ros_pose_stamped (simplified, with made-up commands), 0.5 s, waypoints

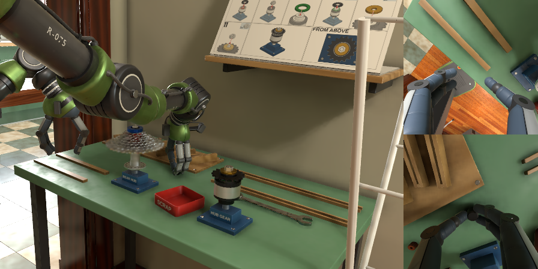R 659 151 11, 0 0 -100, -9 -100 0, 11, tips 0 -14 145, 12 13 146, -12 15 146. L 373 253 85, 0 0 -100, 83 -56 0, 50, tips 0 34 145, 12 -33 147, -12 -33 146. Base. Camera 50 -757 435, 58 76 -28, 80 -60 5
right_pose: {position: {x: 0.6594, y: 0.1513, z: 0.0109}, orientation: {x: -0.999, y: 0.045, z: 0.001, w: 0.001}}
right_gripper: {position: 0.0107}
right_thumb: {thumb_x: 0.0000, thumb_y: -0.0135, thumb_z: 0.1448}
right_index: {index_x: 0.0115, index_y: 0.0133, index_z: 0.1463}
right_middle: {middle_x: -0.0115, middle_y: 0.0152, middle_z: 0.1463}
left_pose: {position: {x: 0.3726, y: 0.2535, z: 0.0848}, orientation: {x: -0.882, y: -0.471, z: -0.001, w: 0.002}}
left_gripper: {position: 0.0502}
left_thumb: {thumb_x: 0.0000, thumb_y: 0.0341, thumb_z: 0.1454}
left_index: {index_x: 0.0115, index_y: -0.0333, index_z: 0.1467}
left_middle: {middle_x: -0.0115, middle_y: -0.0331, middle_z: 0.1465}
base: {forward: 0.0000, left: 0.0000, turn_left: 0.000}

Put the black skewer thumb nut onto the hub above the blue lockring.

right_pose: {position: {x: 0.6596, y: 0.1514, z: 0.0285}, orientation: {x: -0.999, y: 0.045, z: 0.001, w: 0.001}}
right_gripper: {position: 0.0000}
right_thumb: {thumb_x: 0.0000, thumb_y: -0.0013, thumb_z: 0.1397}
right_index: {index_x: 0.0115, index_y: 0.0038, index_z: 0.1427}
right_middle: {middle_x: -0.0115, middle_y: 0.0047, middle_z: 0.1428}
left_pose: {position: {x: 0.3726, y: 0.2535, z: 0.0848}, orientation: {x: -0.882, y: -0.471, z: -0.002, w: 0.002}}
left_gripper: {position: 0.0510}
left_thumb: {thumb_x: 0.0000, thumb_y: 0.0344, thumb_z: 0.1454}
left_index: {index_x: 0.0115, index_y: -0.0341, index_z: 0.1467}
left_middle: {middle_x: -0.0115, middle_y: -0.0338, middle_z: 0.1464}
base: {forward: 0.0001, left: 0.0001, turn_left: 0.000}
